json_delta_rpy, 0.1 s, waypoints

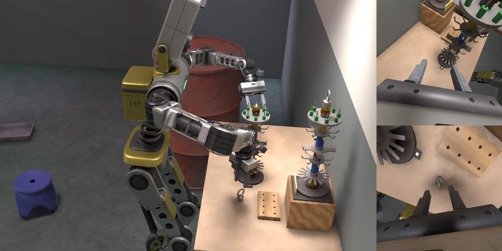R 360 -161 96, 1 0 -100, 68 -73 0, 42. L 405 158 248, 29 -67 -68, -92 -39 0, 56. Base. Camera 339 -1601 1205, -11 85 -52, 99 14 1

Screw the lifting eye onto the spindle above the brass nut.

{"right": {"position": {"x": 1.0, "y": -0.8, "z": -19.6}, "rotation": {"roll": 0.1, "pitch": -0.1, "yaw": 0.0}}, "left": {"position": {"x": -0.9, "y": 0.9, "z": 0.1}, "rotation": {"roll": -0.1, "pitch": 0.0, "yaw": 0.2}}, "base": {"forward": 0.2, "left": -0.2, "turn_left": 0.0}}
